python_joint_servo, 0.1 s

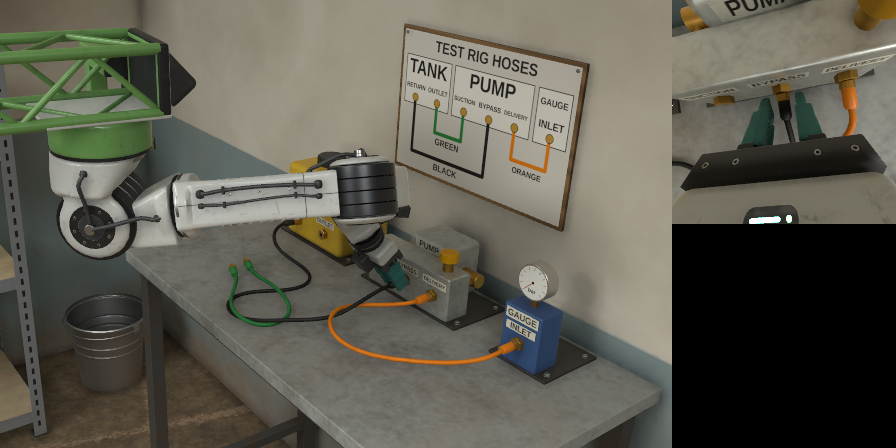R joints 35 99 -109 97 -118 53 71, 921 91 63, 57 6 -82, 10 -100 0, 30. Torso joints 390. Base. Camera 45 -1106 789, 48 79 -38, 86 -51 4
arm.servo_j([0.618, 1.730, -1.902, 1.691, -2.061, 0.926, 1.231])
arm.gripper.move(0.030)
torso.move(0.390)
base.move(0.000, 0.000, 0.000)

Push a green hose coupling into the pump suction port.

arm.servo_j([0.637, 1.780, -1.889, 1.768, -2.053, 0.936, 1.266])
